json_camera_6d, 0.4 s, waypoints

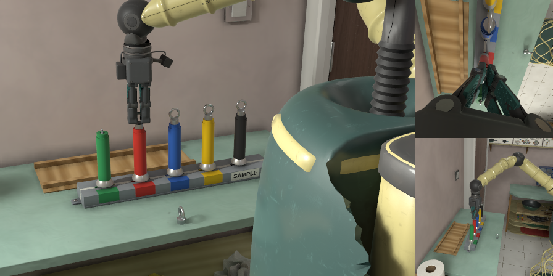R -162 -54 1454, -2 92 38, 21 38 -90, 5. Base. Camera 709, 2 -92 -38
{"arm": {"position": [-0.162, -0.054, 1.454], "rotation": [0.978, -0.058, 0.201, 0.207, 0.376, -0.903], "gripper": 0.005}, "base": [0.000, 0.000, 0.000]}

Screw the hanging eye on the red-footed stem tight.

{"arm": {"position": [-0.162, -0.054, 1.453], "rotation": [0.979, -0.055, 0.197, 0.203, 0.377, -0.904], "gripper": 0.037}, "base": [0.000, 0.000, 0.000]}
